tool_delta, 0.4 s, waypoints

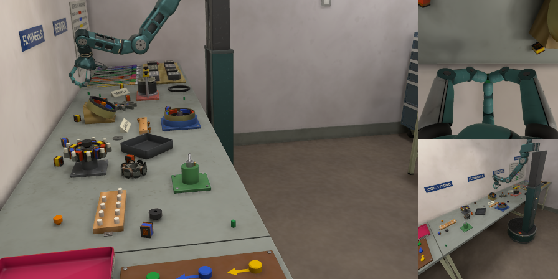R -638 415 1934, -29 94 -16, -26 -24 -94, 6, tips 0 -12 135, 9 5 136, -10 6 135. Base. Camera 1321, -1 34 94, 100 2 0

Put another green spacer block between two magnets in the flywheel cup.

R558642503474499550494t500508495i489493492m511493492 B500500500
